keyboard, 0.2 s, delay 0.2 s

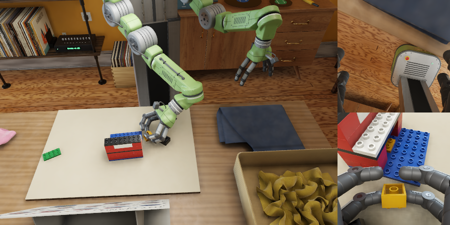R -114 787 668, -75 56 -36, -43 0 90, 17, tips 19 -19 129, 18 14 128, -18 21 131, -18 -22 131. L 344 681 895, -1 100 0, -91 0 -42, 126, tips 18 74 147, 18 -74 147, -18 -74 147, -18 74 147. Base. Camera 824, -2 71 71, 100 2 0

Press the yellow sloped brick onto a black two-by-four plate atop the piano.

R> r3 s1 z6 ring 0 1 0
